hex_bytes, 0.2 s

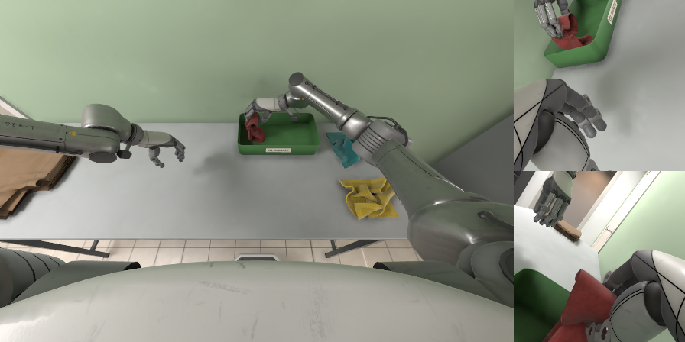R -21 533 596, -48 88 1, -88 -48 3, 11, tips 17 39 133, 25 66 135, 6 66 135, -11 63 132. L -321 521 376, -10 99 -9, -76 -14 -63, 50, tips 13 -18 134, 25 -84 135, 7 -84 135, -12 -84 132. Base. Head 0 57. Camera 1425, 0 84 54, 100 0 0

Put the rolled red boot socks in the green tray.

8098508707DE7F07EDFFF800800800800800800800800800800800800800800800800800800864800800800800800800800800800800800800800800800800800
